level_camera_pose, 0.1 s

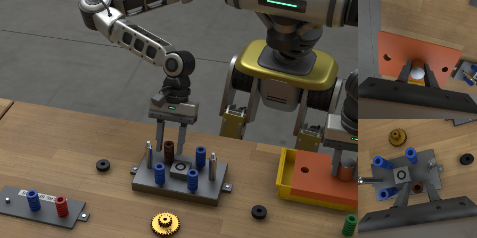R -29 906 974, -12 89 -44, -96 0 26, 40. L 330 780 770, 0 100 0, -97 0 26, 32. Base. Camera 972, 0 64 77, 100 1 0
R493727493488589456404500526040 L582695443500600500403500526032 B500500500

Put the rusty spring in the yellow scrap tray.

R493726494488589456404500526000 L582694443500600500403500526000
